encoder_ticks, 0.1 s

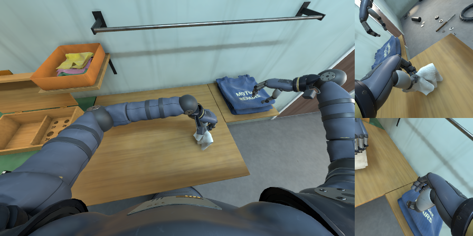R joints 22 56 3 84 -90 79 136, 535 -442 1022, 11 17 -98, 74 65 19, 37, tips 15 21 125, 21 72 126, 4 72 125, -12 73 122, -28 76 109. L joints 66 8 -85 97 61 -57 9, 414 -161 937, 0 0 -100, -19 98 0, 0, tips 15 -43 122, 20 -58 125, 4 -58 125, -13 -54 122, -27 -56 110. Torso joints 752. Base. Head -3 54. Camera 123 -4 1453, 58 -3 -81, -5 -100 0
2301,2690,2080,3003,1026,2945,3591,37,15,21,125,21,72,126,4,72,125,-12,73,122,-28,76,109,2794,2144,1085,3149,2741,1395,2146,0,15,-43,122,20,-58,125,4,-58,125,-13,-54,122,-27,-56,110,752,0,0,2048,2016,2668

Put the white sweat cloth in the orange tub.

2301,2690,2081,3003,1026,2945,3591,37,15,20,125,21,72,125,4,72,125,-12,74,122,-28,76,109,2806,2172,1099,3185,2749,1378,2161,0,17,-53,118,20,-49,122,5,-56,123,-13,-54,122,-27,-56,110,752,0,0,2048,2017,2668
